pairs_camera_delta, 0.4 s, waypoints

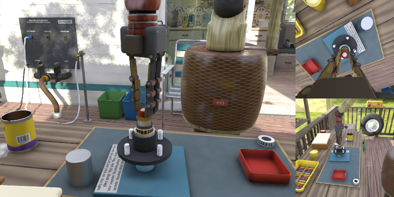R -8 14 566, 1 94 34, -84 -17 51, 28. Camera 400, -1 -94 -34

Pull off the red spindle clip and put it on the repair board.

position x=+2 y=-26 z=-8 rotation rx=-0.2 ry=+0.0 rz=+0.1 grip=-9
